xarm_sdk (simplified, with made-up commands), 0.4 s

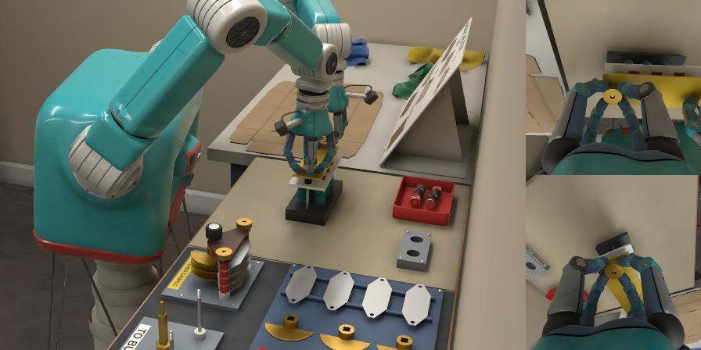R 389 -41 916, -1 0 -100, -14 99 0, 24, tips 0 -18 123, 19 0 124, 0 19 123, -18 0 123. L 419 91 916, 0 1 -100, 57 -82 0, 23, tips 0 17 123, 18 0 124, 0 -20 124, -18 0 124. Base. Camera 401 -1384 1536, -7 90 -43, 100 8 1
right.set_servo_cartesian([388.8, -40.8, 915.7, 179.8, -0.3, -172.2])
right.set_gripper_position(159)
right.move_thumb(0.0, -17.7, 122.9)
right.move_index(18.9, 0.0, 123.7)
right.move_middle(0.0, 19.3, 123.2)
right.move_ring(-17.8, 0.0, 123.2)
left.set_servo_cartesian([419.5, 91.4, 916.3, -179.7, -0.1, 34.5])
left.set_gripper_position(156)
left.move_thumb(0.0, 16.7, 123.5)
left.move_index(18.1, 0.0, 124.1)
left.move_middle(0.0, -19.8, 124.2)
left.move_ring(-18.2, 0.0, 123.8)
base.move(0.0, 0.0, 0.0)

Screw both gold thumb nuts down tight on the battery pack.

right.set_servo_cartesian([388.1, -40.2, 918.2, 179.9, -0.3, -140.7])
right.set_gripper_position(241)
right.move_thumb(0.0, -24.1, 122.9)
right.move_index(25.4, 0.0, 122.6)
right.move_middle(0.0, 24.9, 122.2)
right.move_ring(-26.2, 0.0, 122.9)
left.set_servo_cartesian([418.8, 93.0, 918.1, -179.6, -0.1, 65.5])
left.set_gripper_position(253)
left.move_thumb(0.0, 26.1, 123.2)
left.move_index(25.7, 0.0, 122.9)
left.move_middle(0.0, -25.2, 123.6)
left.move_ring(-25.9, 0.0, 122.7)
base.move(-0.1, 0.0, 0.0)
